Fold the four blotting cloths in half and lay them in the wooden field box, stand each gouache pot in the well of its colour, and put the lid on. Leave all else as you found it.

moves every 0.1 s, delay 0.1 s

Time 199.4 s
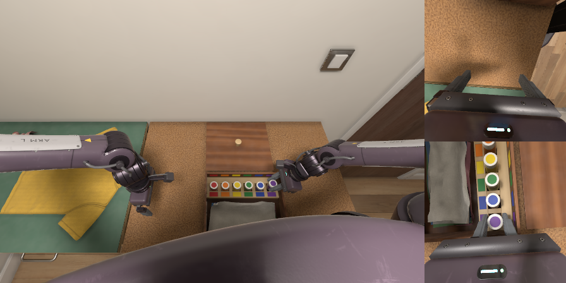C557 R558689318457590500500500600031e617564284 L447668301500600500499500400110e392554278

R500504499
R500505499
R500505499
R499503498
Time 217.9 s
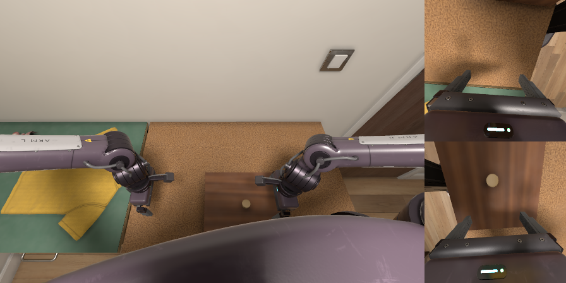C557 R555667297489599500500500600110e623555274 L447669301500600500499500400110e392554278

R536501500501500505500
R535502499500500505500
R535503499500500505500
R535504500500500504500e505493477
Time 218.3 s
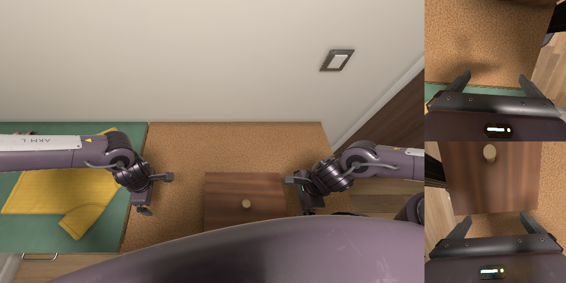C557 R569668297482598500500500600110e627550262 L447669301500600500499500400110e393554279

R535505499500500504500e503497481
R531506499500500504500
R523505499500500503500
R514503499
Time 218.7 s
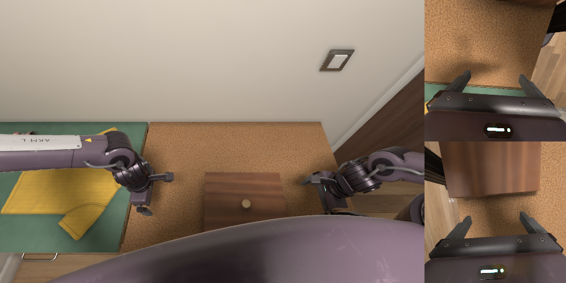C557 R584670297475597500500500600110e628548253 L447669301500600500499500400110e392554279

R506501499
R501500499500500500500
hold
hold
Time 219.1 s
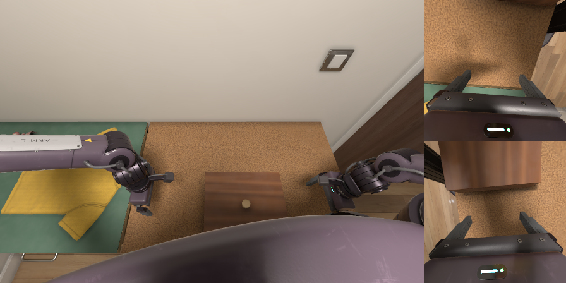C557 R588671297474597500500500600110e628547252 L447669301500600500499500400110e392554278

hold
hold
R498499499
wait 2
R499499499
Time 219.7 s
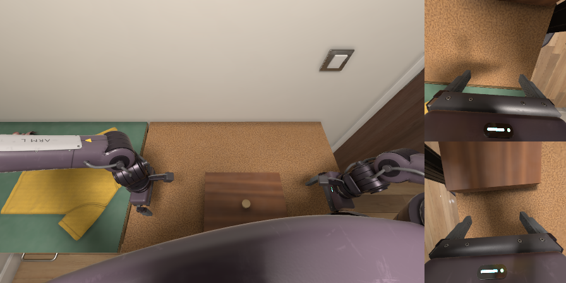C557 R588671297474597500500500600110e628547253 L447669301500600500499500400110e392554279

hold
hold
hold
hold
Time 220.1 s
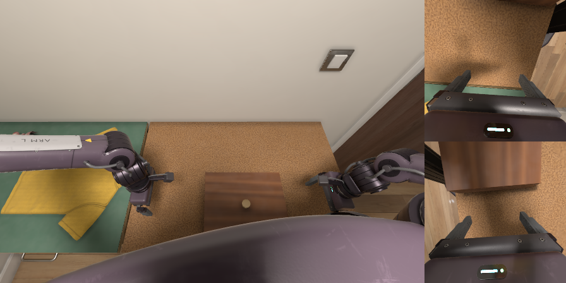C557 R587671297474597500500500600110e628547253 L447669301500600500499500400110e392554279

hold
hold
hold
hold
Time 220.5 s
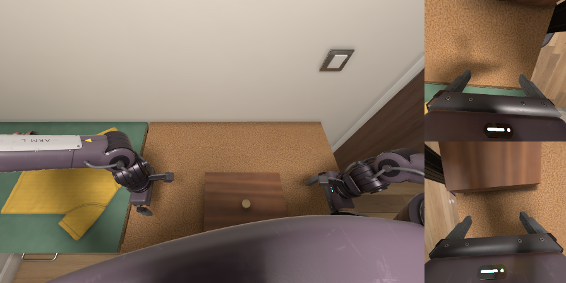C557 R587671297474597500500500600110e628547253 L447669301500600500499500400110e392554279

done
